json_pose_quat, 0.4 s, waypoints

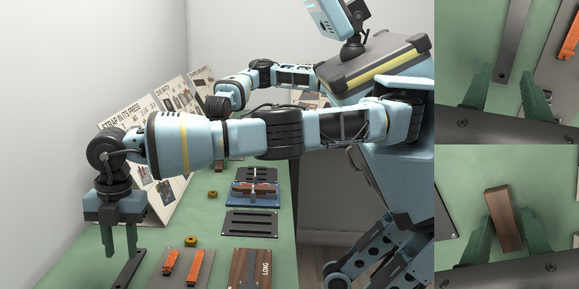R 510 -137 12, 0 0 -100, 100 -1 0, 35. L 641 509 71, -1 0 -100, -100 4 1, 35. Base. Camera 379 1186 500, 10 -95 -30, -100 -10 -2
{"right": {"position": [0.510, -0.137, 0.012], "rotation": [0.001, 0.709, 0.705, -0.001], "gripper": 0.035}, "left": {"position": [0.641, 0.509, 0.071], "rotation": [0.004, 0.695, -0.719, -0.002], "gripper": 0.035}, "base": [0.000, 0.000, 0.000]}

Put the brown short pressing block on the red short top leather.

{"right": {"position": [0.510, -0.137, 0.010], "rotation": [-0.002, 0.710, 0.704, 0.001], "gripper": 0.000}, "left": {"position": [0.641, 0.509, 0.070]}}
